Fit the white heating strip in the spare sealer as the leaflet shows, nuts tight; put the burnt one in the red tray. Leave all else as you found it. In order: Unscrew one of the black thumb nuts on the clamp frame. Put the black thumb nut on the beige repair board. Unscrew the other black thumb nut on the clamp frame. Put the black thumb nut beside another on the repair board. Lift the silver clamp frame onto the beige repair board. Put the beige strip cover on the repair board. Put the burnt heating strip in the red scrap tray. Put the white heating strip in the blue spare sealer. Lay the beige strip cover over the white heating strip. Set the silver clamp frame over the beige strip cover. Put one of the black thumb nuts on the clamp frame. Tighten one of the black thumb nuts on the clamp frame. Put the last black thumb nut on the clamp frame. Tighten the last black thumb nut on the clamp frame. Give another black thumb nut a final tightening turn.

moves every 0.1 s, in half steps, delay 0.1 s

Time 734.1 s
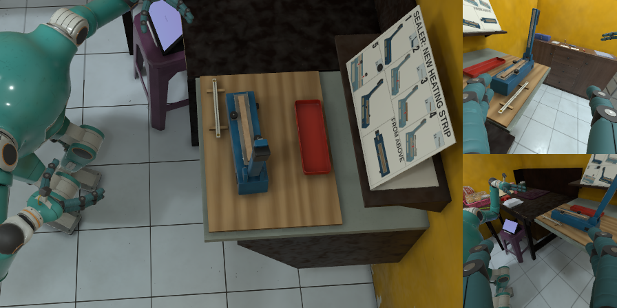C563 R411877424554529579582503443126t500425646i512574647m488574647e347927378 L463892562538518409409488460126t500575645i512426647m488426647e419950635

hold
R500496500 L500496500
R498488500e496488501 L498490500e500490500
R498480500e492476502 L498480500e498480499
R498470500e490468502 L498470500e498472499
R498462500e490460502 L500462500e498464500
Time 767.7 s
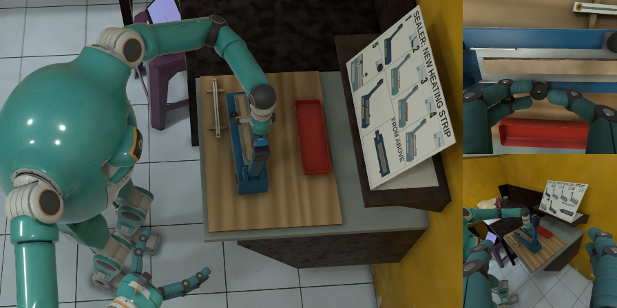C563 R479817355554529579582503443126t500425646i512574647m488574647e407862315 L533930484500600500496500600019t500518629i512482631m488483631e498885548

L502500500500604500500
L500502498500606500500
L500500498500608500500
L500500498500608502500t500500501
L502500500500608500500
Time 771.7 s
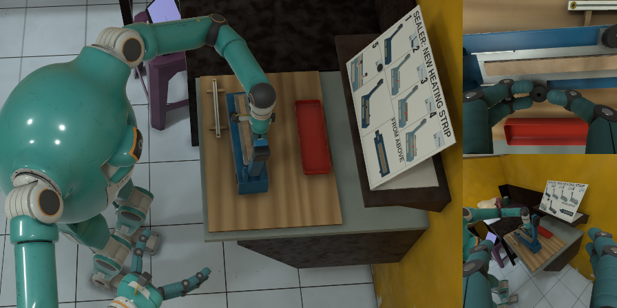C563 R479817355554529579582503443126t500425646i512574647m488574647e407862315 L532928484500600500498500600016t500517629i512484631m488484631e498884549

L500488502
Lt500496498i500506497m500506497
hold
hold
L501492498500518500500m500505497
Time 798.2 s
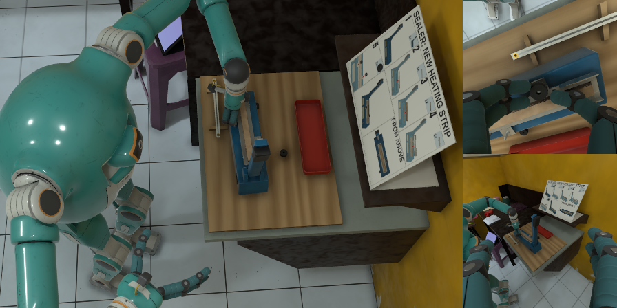C563 R479817355554529579582503443126t500425646i512574647m488574647e407862315 L515930504500600500542500591024t500521629i512481631m488480631e485859572

L501500498500604500500
L500502500500604500500e503488497
L500502500500604500500
L500500500500606500500
L500502498500604500500
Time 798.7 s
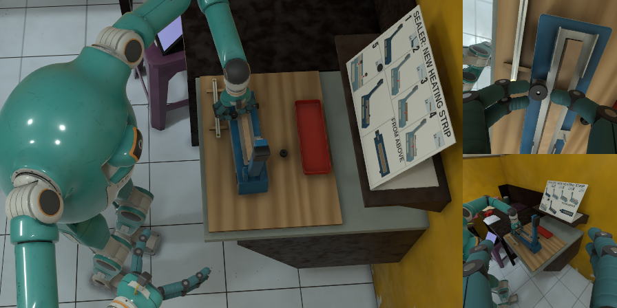C563 R479816355554529579582503443126t500425646i512574647m488574647e407862315 L515930504500600500599500515025t500521630i512480631m488480631e486857571

L500500498500604500500
L500500498500604500500
L500502498500604500500
L500502500500598500500
L500502500500562500500
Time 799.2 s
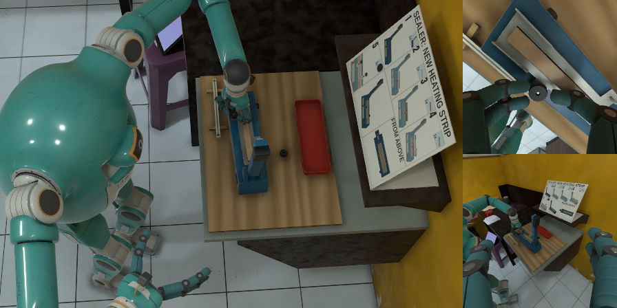C563 R479817354554529579582503443126t500425646i512574647m488574647e407862315 L515930503500600500567500426025t500521630i512480631m488480631e487856571

L500500500500522500500
hold
hold
L498500500498502500500t500495500i500505500m500505500
L498502500498504500500
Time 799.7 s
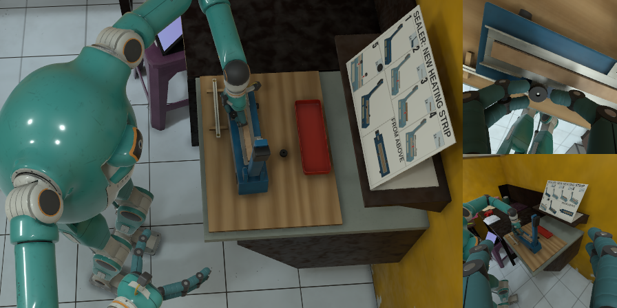C563 R479817354554529579582503443126t500425646i512574647m488574647e407862315 L515930503500600500544500410025t500521630i512480631m488480631e487856571

Lt500495500i500505500m500505500
L500502500500494500500t500501500i500505500m500506500
L500502500500458500500t500500499i500502499m500502499
L500502500500418500500t500497497i500504497m500504497
L502502500500400500500t500492495i500505496m500506496
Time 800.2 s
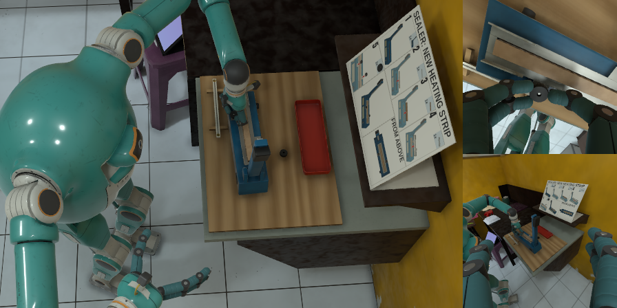C563 R479817355554529579582503443126t500425646i512574647m488574647e407862315 L514930503500600500554500416017t500519630i512484631m488484632e486856571

L502500500500398500500i500506497e501502498
L502500500500398500500t500492497i500507497m500507497
L502500501500398500500
L500500502500398502500t500493497
L500500502502396501500
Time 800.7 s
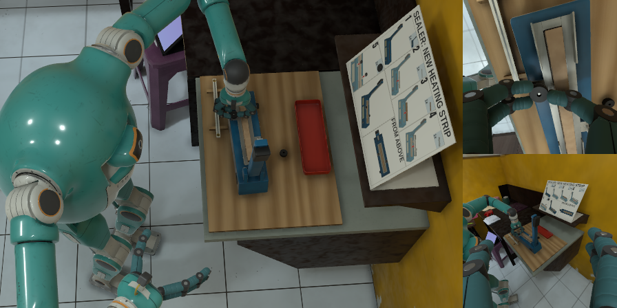C563 R479817355554529579582503443126t500425646i512574647m488574647e407862315 L515930504500600499600500495016t500517629i512484631m488484631e486857571

L500500502502398500500
L500500502500398500500
L500500502500398500500
L499500502500396500500e498502500
L499500502500398500500
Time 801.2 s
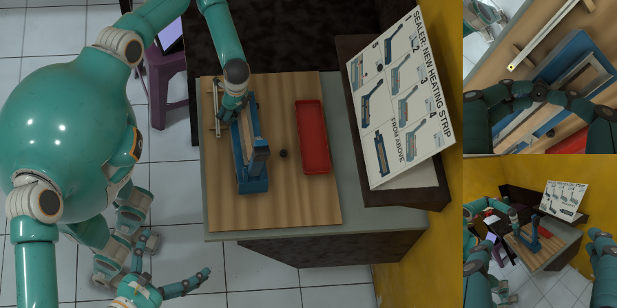C563 R479817354554529579582503443126t500425646i512574647m488574647e407862315 L515930504500600500561500579016t500517629i512484631m488484631e485859572

L498500500500404500500
L498498500500440500500
L500494500
L500490500
L500488500
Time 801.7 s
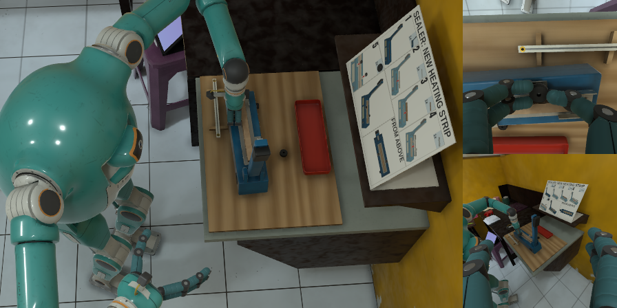C563 R479817354554529579582503443126t500425646i512574647m488574647e407862315 L514930504500600499500501600016t500517629i512484631m488484631e485860572

L500484500
L500484500
L500490500
hold
hold
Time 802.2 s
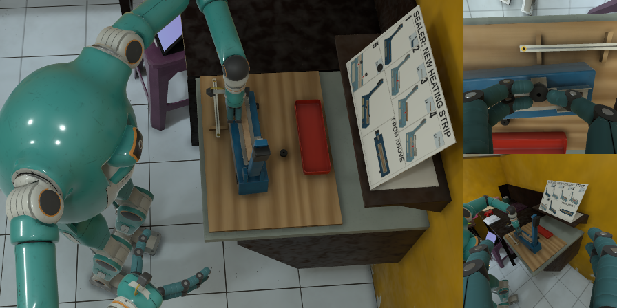C563 R479817355554529579582503443126t500425646i512574647m488574647e407862315 L514926504500600499500501600016t500517629i512484631m488484631e484858572

L510488498500504502500
L525478494500512502500
L556484485500518500500
L581496477500522500500
L595500474500524500500
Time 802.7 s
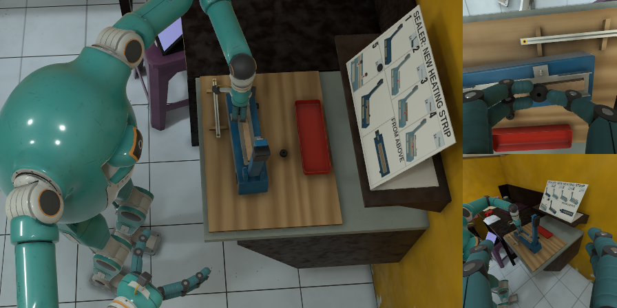C563 R479817355554529579582503443126t500425646i512574647m488574647e407862315 L521923502500600499508501600016t500517629i512484631m488484631e488859570

L597500474501526498500t500494498i500508496m500508496
L597504474501526498500
L591514475500528498500
L571542479500530498500
L548572487500530498500
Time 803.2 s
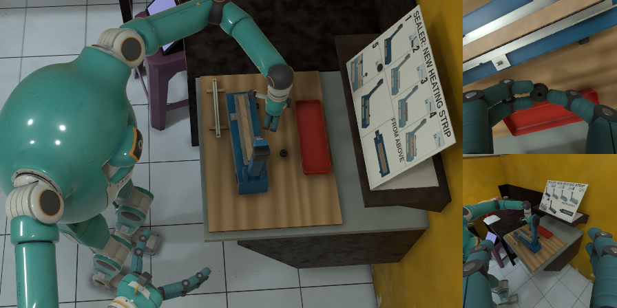C563 R479817354554529579582503443126t500425646i512574647m488574647e407862315 L548926495499600500535501594016t500518629i512484631m488485631e502870552

L523586493500526498500
L506586499500522498500
L498566500500516498500
L498544500500510498500
L500528500
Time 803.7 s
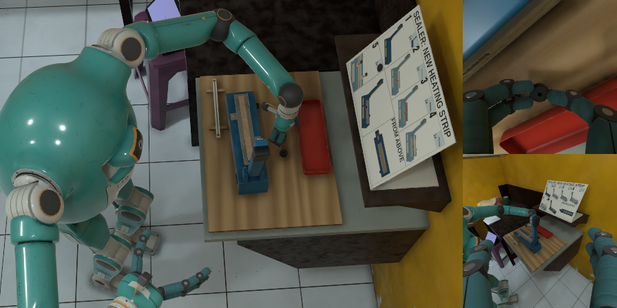C563 R479817355554529579582503443126t500425646i512574647m488574647e407862315 L553945494499600500553500585016t500518630i512484631m488485631e502877548

L500520500
L500510500
hold
hold
L500500500500498500500t500495497i500505497m500506497
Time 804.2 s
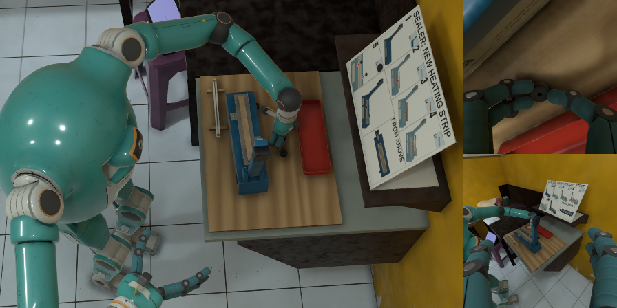C563 R479817355554529579582503443126t500425646i512574647m488574647e407862315 L553949494500600500555500584016t500518630i512484631m488485631e501879547

L500500500500496500500t500498499i500502499m500502499
L500500500500498500500t500501500i500499500m500499500
L500496500500504500500t500502500i500498500m500498500
L498476500500506500500t500504500i500496500m500496500
L496452499500510500500t500505500i500495500m500495500
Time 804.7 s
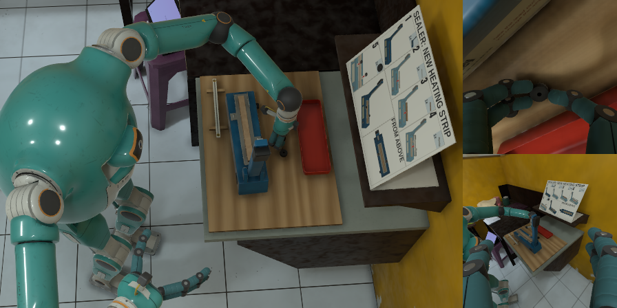C563 R479817354554529579582503443126t500425646i512574647m488574647e407862315 L552947494500600500555500583020t500520630i512483631m488483631e502878548

L488426501500530502500t500511501i500488500m500488500
L476410501500552502500t500512500i500487500m500487500
L449418501499566502500
L422442500499572502500
L405472499499568504500
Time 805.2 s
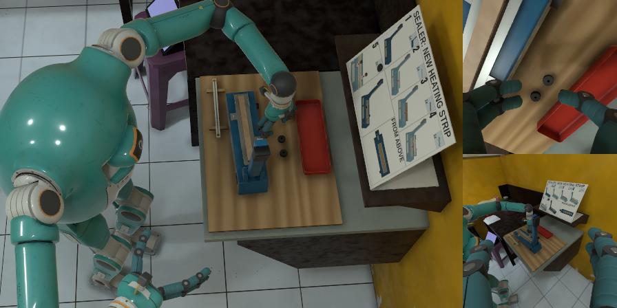C563 R479817354554529579582503443126t500425646i512574647m488574647e407862315 L541927493499600499588501548047t500533630i512469631m488469631e500867556

L403494500499558504500
L422504500499544502500
L447504500499530502500
L473504500500514502500
L492502500500504502500
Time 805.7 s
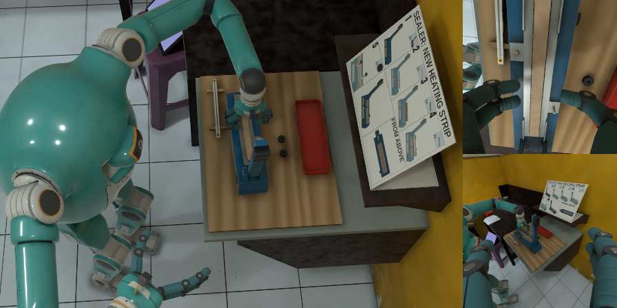C563 R479817355554529579582503443126t500425646i512574647m488574647e407862315 L524927493498600499599502513048t500533630i512468631m488468631e495864562

hold
hold
L500510500
L500522500
L500524500
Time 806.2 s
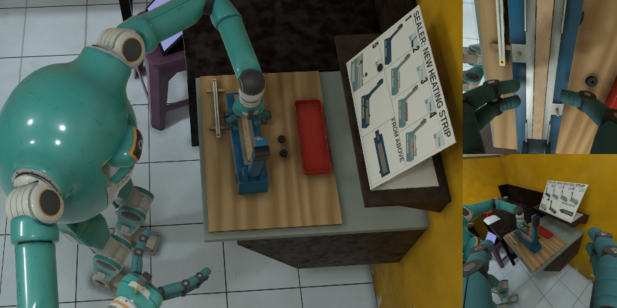C563 R479817354554529579582503443126t500425646i512574647m488574647e407862315 L523928493497600500599503513048t500533630i512468631m488468631e495864562

L500522500
L500520500
L500516500
L500508500
L500504500
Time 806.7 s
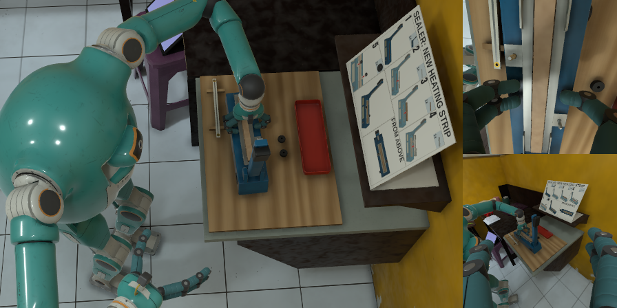C563 R479817355554529579582503443126t500425646i512574647m488574647e407862315 L523934493497600500599503513048t500533630i512468631m488468631e495867562

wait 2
Lt500496500i500504499m500504499
Lt500495500
Li500505500m500505500
Lt500494500i500505500m500505500
L500500500i500505500m500505500
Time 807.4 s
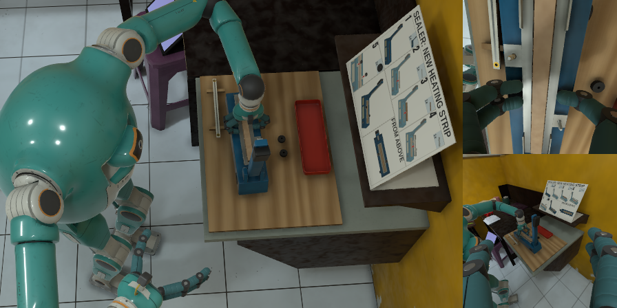C563 R479817354554529579582503443126t500425646i512574647m488574647e407862315 L523934493497600500599503513040t500529629i512472630m488472631e495868561

Lt500499500i500501500m500501500
Lt500497499i500502499m500502499
L500500500
Li500503499m500503499
L500500500t500497499
L500498500
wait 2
Lt500495498i500503499m500503499
L500498500
Lt500494498i500504499m500504499
Li500505499m500505499
Lt500493497m500506498
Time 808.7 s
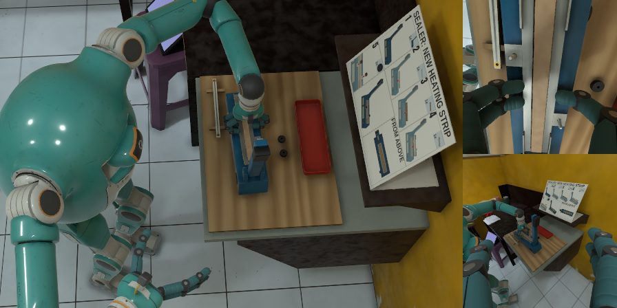C563 R479817355554529579582503443126t500425646i512574647m488574647e407862315 L523933493497600500599503513037t500527630i512473631m488473631e495867562

Li500506498
hold
L500496500t500491496i500507497m500507497
L500494500
L500492500t500490496i500508497m500508497
L500492500
L500484500
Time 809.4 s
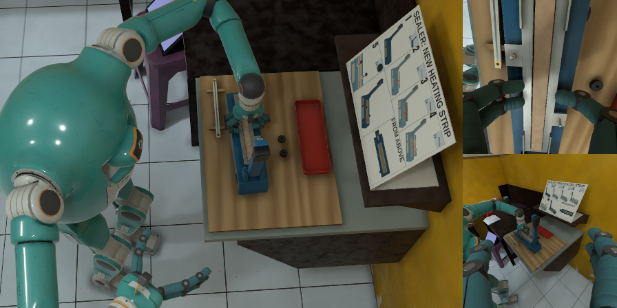C563 R479817355554529579582503443126t500425646i512574647m488574647e407862315 L523932493497600500599503513037t500527630i512473631m488473631e495867562

L500474500
L500470500
L500474500
L500484500
hold
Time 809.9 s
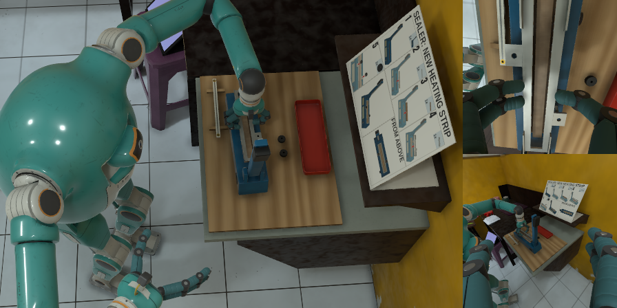C563 R479817355554529579582503443126t500425646i512574647m488574647e407862315 L523926493497600499599503513037t500527630i512473631m488473631e495864562

hold
L510500518500502500500e494484510
L523500538500504498500
L535500562500504498500
L543500578500506500500
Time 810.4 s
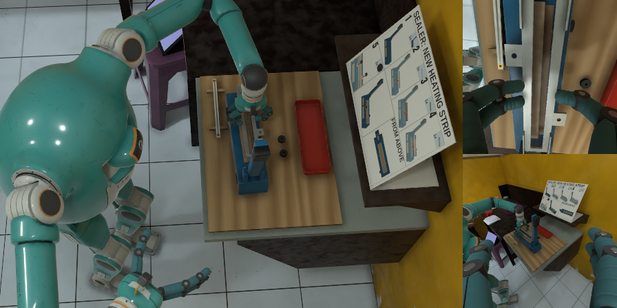C563 R479817354554529579582503443126t500425646i512574647m488574647e407862315 L526926497498600499599502511037t500527630i512473631m488473631e494861564

L548498585500508500500
L551498587500508498500
L551500587500508498500
L549500587500508500500
L549504587502508500500
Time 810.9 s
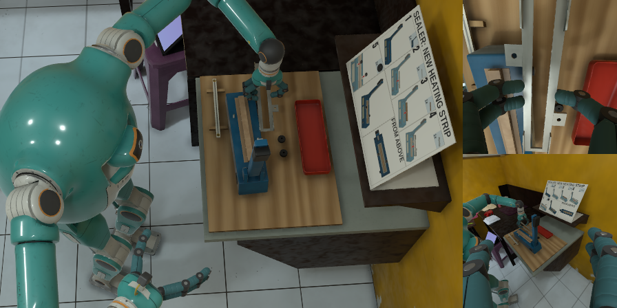C563 R479817354554529579582503443126t500425646i512574647m488574647e407862315 L539926520498600499600502505037t500527630i512473631m488473631e486853571

L548516583501508498500
L537544563
L524570544500502498500
L513584522
L504580507
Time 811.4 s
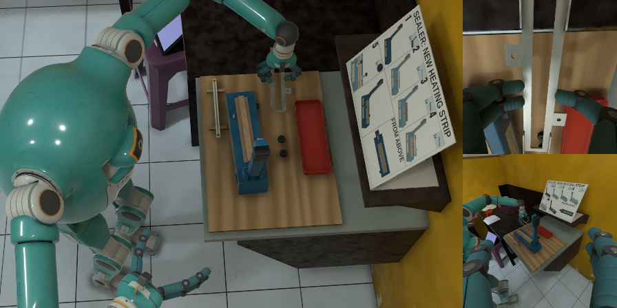C563 R479817355554529579582503443126t500425646i512574647m488574647e407862315 L550935540499600499600501499037t500527630i512473631m488473631e486856572

L500560498
L500536498
L500524498
L500518500
L500510500
